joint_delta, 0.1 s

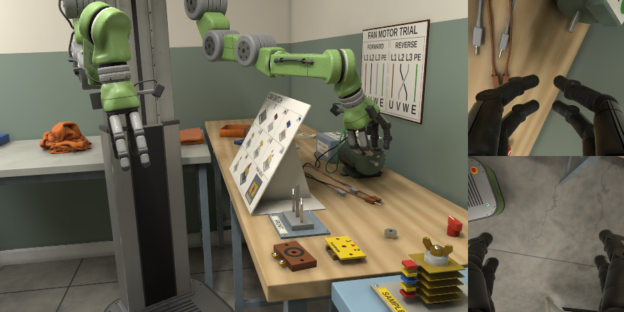R joints 10 -3 70 45 131 139 130, 555 -259 195, 8 6 -100, 98 -20 7, 126, tips 18 -74 147, 18 74 147, -18 74 147, -18 -74 147. L joints 3 32 39 17 -1 -98 -63, 668 359 134, 9 51 -86, 1 86 51, 17, tips 18 16 146, 18 -16 147, -18 -16 147, -18 17 147. Torso joints 825. Base. Camera 1325 -500 381, -82 52 -24, 54 84 -4

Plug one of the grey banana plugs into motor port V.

R500496517486500499500500r500500500 L523539467475622446426501t500500500i500499500m500500500r500500500 T496 B500500500
